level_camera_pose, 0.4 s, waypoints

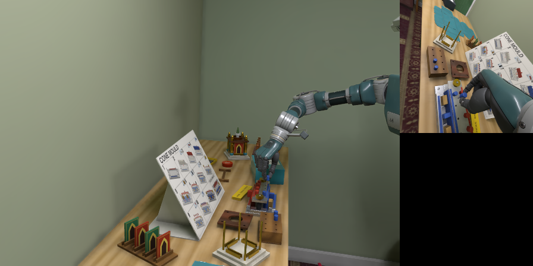R 270 479 1304, 0 100 0, -80 0 -60, 2, tips 15 34 124, 16 58 126, 6 44 67, -10 42 59, -21 41 54. Base. Camera 617, 1 24 97, 100 -3 0
R568620576500600500420500440002t500500500i500500500m500500500r500500500l500500500 B500500500

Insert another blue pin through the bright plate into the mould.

R568624582500600500421500439000t501508498i501493498m500501498r500501498l500500499
